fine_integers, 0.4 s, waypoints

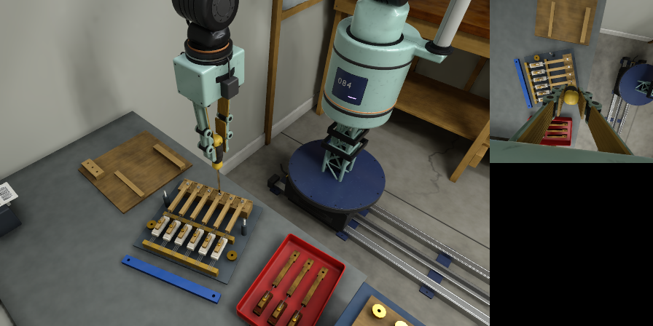R 807 -18 234, 0 0 -100, -100 -2 0, 31. Base. Camera 1207 422 785, -53 -46 -72, -66 75 1
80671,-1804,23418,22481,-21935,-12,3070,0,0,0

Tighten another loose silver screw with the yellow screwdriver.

80741,-1728,23479,28388,-13456,-10,2172,0,-6,-3
